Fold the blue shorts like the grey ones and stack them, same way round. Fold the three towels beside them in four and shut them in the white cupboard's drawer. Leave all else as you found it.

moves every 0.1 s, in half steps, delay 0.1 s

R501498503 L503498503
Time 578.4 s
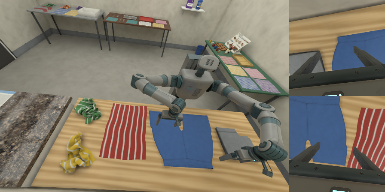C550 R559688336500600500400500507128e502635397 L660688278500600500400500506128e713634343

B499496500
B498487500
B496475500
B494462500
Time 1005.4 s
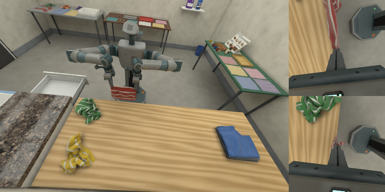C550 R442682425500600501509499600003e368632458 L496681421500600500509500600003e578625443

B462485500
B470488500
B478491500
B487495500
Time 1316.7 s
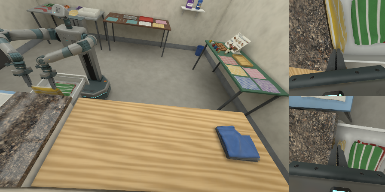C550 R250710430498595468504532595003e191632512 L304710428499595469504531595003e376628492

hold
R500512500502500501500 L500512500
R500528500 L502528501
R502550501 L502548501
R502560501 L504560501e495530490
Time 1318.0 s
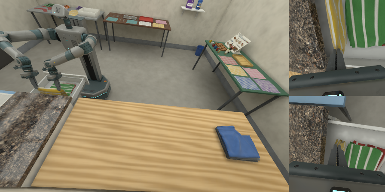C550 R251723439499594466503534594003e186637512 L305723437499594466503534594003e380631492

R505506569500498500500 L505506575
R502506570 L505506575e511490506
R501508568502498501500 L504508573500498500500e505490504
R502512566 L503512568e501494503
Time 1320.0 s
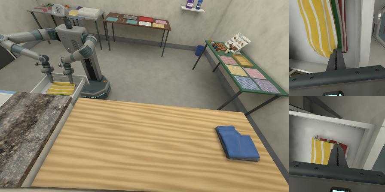C550 R252746483500594465500535594003e176648517 L307746483500594465501535594003e378641489

hold
hold
hold
R499498502498500499515 L502498501500498500515
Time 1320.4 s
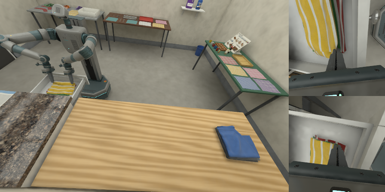C550 R253747485500594465500535594003e176649517 L307747485500594465501535594003e378641489

hold
hold
R501498503500500500500 L499498502
R501498503500500500510 L499500502498500499510
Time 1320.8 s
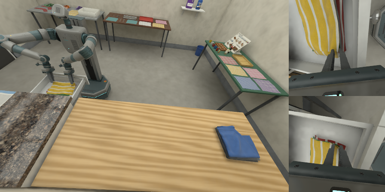C550 R252747485500593464500536593018e175649517 L307747484501594465500535594018e378641489

hold
hold
hold
hold
hold
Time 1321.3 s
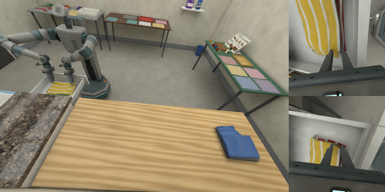C550 R252747485500593464500536593028e175649517 L307747484501593464500536593028e377642489

hold
hold
L502498501
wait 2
R502488507 L502486507
R502474513 L501472515499500502500
R502452520502500501500e498462508 L502450520501502503500
R502436520502500501503e503448509 L502434520503502503503
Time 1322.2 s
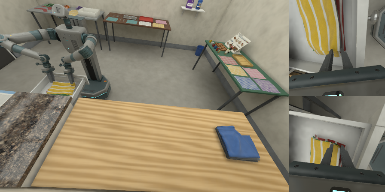C550 R253745486500593464500536593028e175648517 L307745485500593464500536593028e378641489

R503422511508502502500 L499422510508502502500
R501418503512502502504 L500418500513502500503
R501416492516502501500 L497418489517502499500
R498418487519502500504 L498418480519502500504
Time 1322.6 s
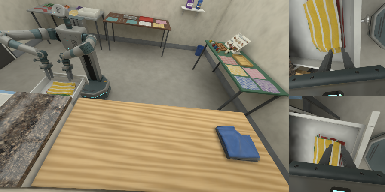C550 R253734487499595468500532595035e175639519 L308733487499595468501532595034e381632492

R498422480517504499500 L499420477517502499500e527450526
R497424478517504499504 L503424472516502501505e524458525
R496428473515502499500 L506428468515502501500
R495430469515502499506 L510430461515502501505
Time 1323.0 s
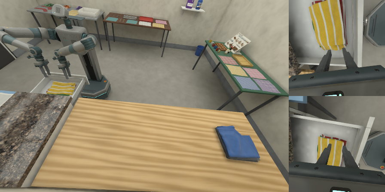C550 R252722484499597478502522597043e175631522 L308721483499597478502522597043e386624496

R492434461515502499500 L519434456515502501500
R489438456515502501504 L522438451515502501505
R488444454513502500500e516480497 L527444450513502500500
R489452456513502500500 L526452452511502499500
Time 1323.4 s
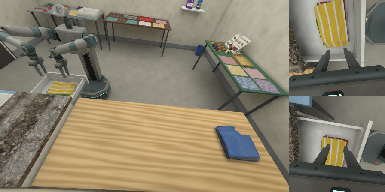C550 R251711477499599486503514599053e176626523 L310711475499599486503514599053e391620499

R491462463 L522462459509502499500
R492470472506502500500 L516472470506502500500
R495482484 L511482480
R498490493502500501503 L507490492502500501503
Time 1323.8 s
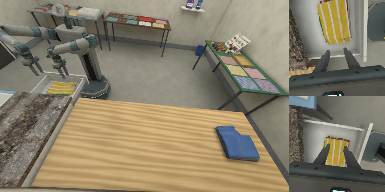C550 R249706472500600491504509600053e178624522 L313706469499600491504509599053e393620500

hold
hold
R499498502
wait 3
R501500517498500499492
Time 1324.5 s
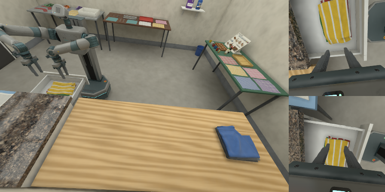C550 R249705471499600492504508600056e178624522 L314705468499600492504508600056e394620500

R503502535
R506504559498500499493
R511508577498500499493
R511514590498500499493
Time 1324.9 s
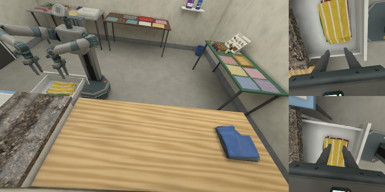C550 R249705474499600491504509600043e177624523 L314705468499600492504508600056e394620500

R511520594498500499493e487494515
R511522594498500499493
R511526596500500500493
R513528597500500500493
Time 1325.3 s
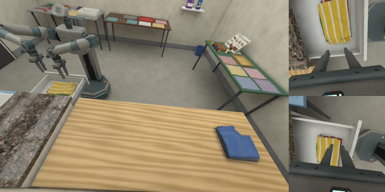C550 R251708489500599489504511599029e174622526 L314705468499600492504508600056e394620500

R516530600500500500493
R520536601500500500493e509502490
R524540600498500499493
R523546590498500499494
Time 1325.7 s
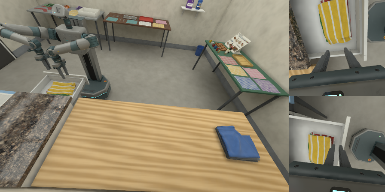C550 R253713504500599489504511599015e174623526 L314705468499600492504508600056e394620500

R521552576498500499495
R517558552500500500497
R512566529500500500497
R509576511e522554465
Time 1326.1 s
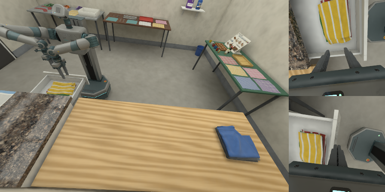C550 R257721516499599487504513599002e178625522 L314705468499600492504508600056e394620500

R505584504498500499500
R504588501
R502584501
R501572503
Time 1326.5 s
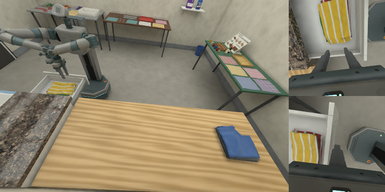C550 R258732517499599487504513599000e181634516 L314705468499600492504508600056e394620500

R502556501497500501500
R501534503e508526488
hold
hold
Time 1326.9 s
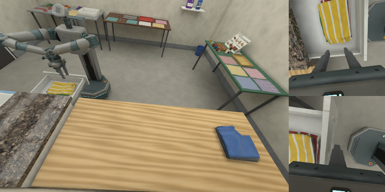C550 R258744517499599486504514599000e182643513 L314705468499600492504508600056e394620500

R499500502
hold
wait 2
R501500492498500499500
R500502481
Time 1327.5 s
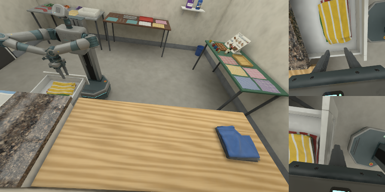C550 R258745517499599486504514599000e183643513 L314705468499600492504508600056e394620500

R500504466494500498500 L499498502
R500504456492500499500
R498504449490500499500
R497502444487500500500
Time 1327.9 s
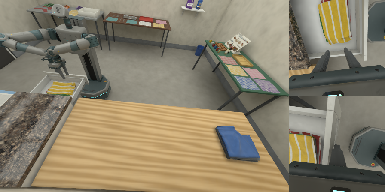C550 R258746513500599484504516599000e182644513 L314705468499600492504508600056e394620500

R498504436485500501500e498504499
R497504438485500501500e503502499
R498502436485500501500e501500498
R499502439485500499500e503500499
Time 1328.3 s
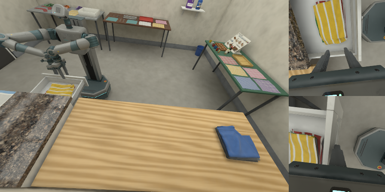C550 R257746504499597477504523597000e182645514 L314705468499600492504508600056e394621500

R499500439485500499500e503504499
R498500441485500501500
R499500439485500501500
R499500439485500501500
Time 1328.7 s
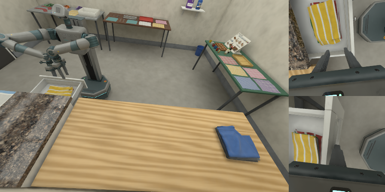C550 R257747494499595470504530595000e182645513 L314705468499600492504509600056e394620500

R499500439485500499500
R499500439485500499500
R498500441485500499500e501508498
R498500441485498501500e506508496
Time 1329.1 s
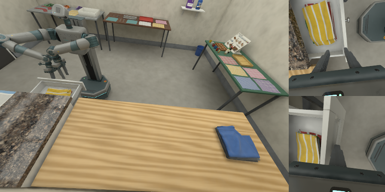C550 R257747485498593463505537593000e182646513 L314705468499600492504509600056e394620500

R498500441485498501500e506508496
R498500441485500501500e504510495
R499500439485500499500e506512496
R499502439485500499500e501514496
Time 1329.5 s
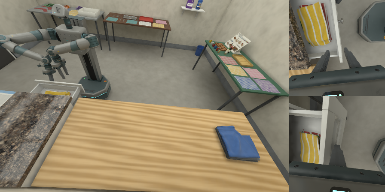C550 R256747475498589455504545589000e183647512 L314705468499600492504509600056e394620500

R499502439485500499500e508514494
R498502441485500499500
R498502442485500499500
R498502442487500500500
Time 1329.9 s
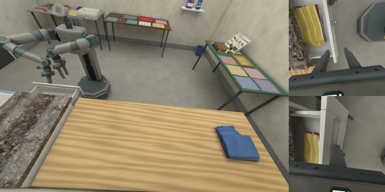C550 R256747465498586449504552586000e183649512 L314705468499600492504509600056e394620500

R496502442487500502500
R496500440487500502500
R496502440487500502500
R496502440485500499500e511514493
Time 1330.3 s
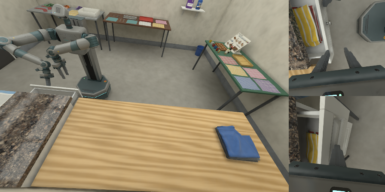C550 R256748456498582443504557582000e184652511 L314705468499600492504509600056e394620500

R498502442485500499500e511514493
R498502442487500500500
R498502441487500500500
R498502441487500500500
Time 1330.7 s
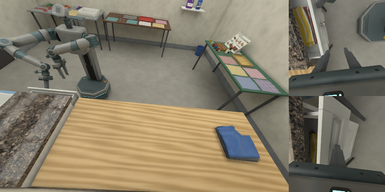C550 R255748447498577437504563577000e186654510 L314705468499600492504509600056e394620500

R498502441487500500500
R498502442487500502500
R496502446487500500500
R497502453487500500500
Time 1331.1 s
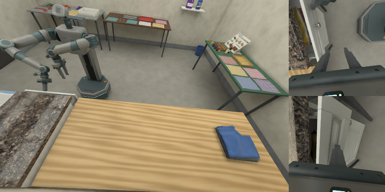C550 R255749437497573432504568573000e187657509 L314705468499600492504509600056e394620500

R498500461e510514495
R499500472492500499500e513508494
R499500483496500501500e510504495
hold
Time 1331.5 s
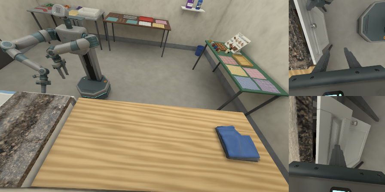C550 R254749431497569428504572569000e189659508 L314705468499600492504508600056e394620500

hold
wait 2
R501498498
R500498494
R499498491
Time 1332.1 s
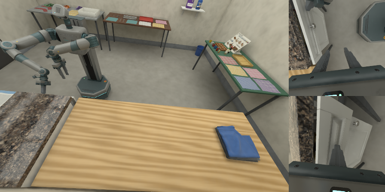C550 R254749430497568427503573568000e189659508 L314705468499600492504509600056e394620500

R500498487
R501498485
R499498485
R499498485
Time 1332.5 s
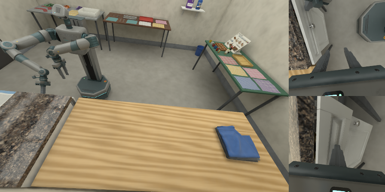C550 R254749428497568427503573568000e190659508 L314705468499600492504508600056e394620500

R499498485
R499496485
R499496485
R499496483
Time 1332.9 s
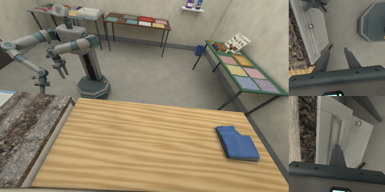C550 R254749426497568427503573568000e190659507 L314705468499600492504508600056e394620500

R499496483
R501496485
R501496485
R501496485
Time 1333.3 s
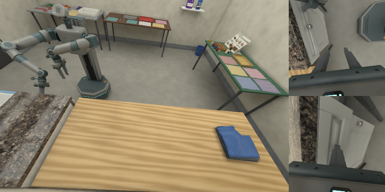C550 R254749423497569427503573569000e191660507 L314705468499600492504508600056e394620500

R499496483
R499496483
R499496483
R501496485
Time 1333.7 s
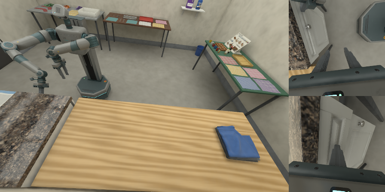C550 R254749421497569427503573569000e192660507 L314705468499600492504509600056e394620500

R501496485
R501496485
R501496485e510500495
R500498487e515498494
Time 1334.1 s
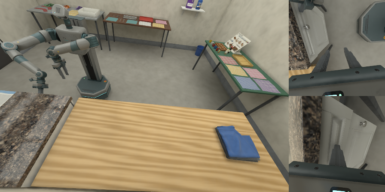C550 R254749418497568427503573568000e193660506 L314705468499600492504508600056e394620500

R500498487
R498498487
R500498487
R500498487
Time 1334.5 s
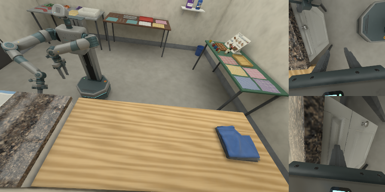C550 R254749416497568427503573568000e194659505 L314705468499600492504508600056e394620500

R500498487
R499498483
R499498502
hold
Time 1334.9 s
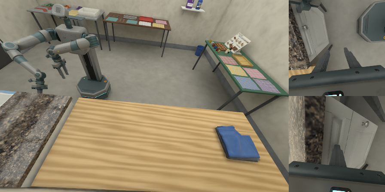C550 R254749415497569428504572569000e195659505 L314705468499600491504509600056e394620500

R499498502
hold
hold
hold
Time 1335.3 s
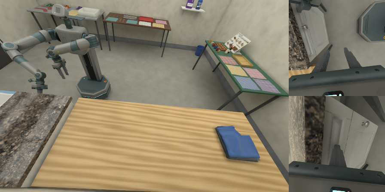C550 R254749415497569427503573568000e195659505 L314705468499600492504508600056e394620500

R501496515
R502492532500498500500
R503488556
R503482575502498501500e473484512
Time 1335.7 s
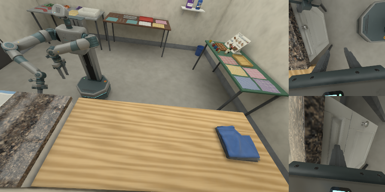C550 R254749417497569427503573568000e194659506 L314705468499600492504508600056e394620500

R502480585e473478512 Le497504497
R501476587504500501500
R499476586508500501500
R499470582513500500507
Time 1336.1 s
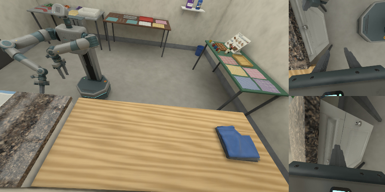C550 R254746428498569428502572569000e189656508 L314705468499600492504508600056e394620500

R497464579519500500500
R497462579525500500506
R494456576528500499500e484434518
R494452576530500499510
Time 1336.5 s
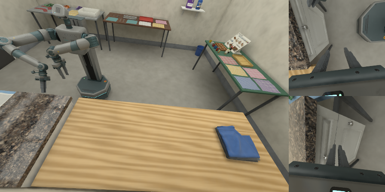C550 R254741441498575434503566575010e185650511 L314705468499600492504508600056e394620500

R492448575530500499500
R490444575530500499511
R489440572530500499500
R488436570530500499513
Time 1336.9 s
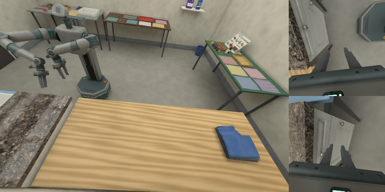C550 R253734452498584446503554584031e182639514 L314705468499600492504508600056e394620500

R487430567530500499500
R485428565530500499511e485438533
R485428560528500499500
R485434552525500500505
